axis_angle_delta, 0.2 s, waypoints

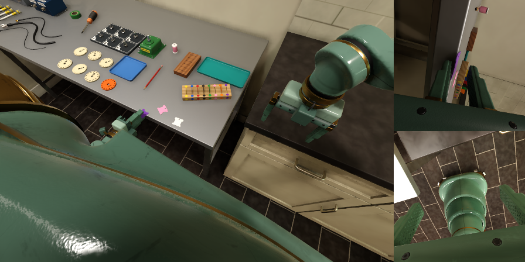R 405 -47 219, 0 0 -100, 0 -100 0, 110. L 300 446 9, 98 6 -17, 17 1 99, 24. Camera 91 35 606, 40 25 -88, 53 -85 0

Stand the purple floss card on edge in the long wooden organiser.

right position: 0.0 0.0 0.0
left position: -0.2 0.0 0.0; rotation: -0.94 -0.34 -0.02 0.2
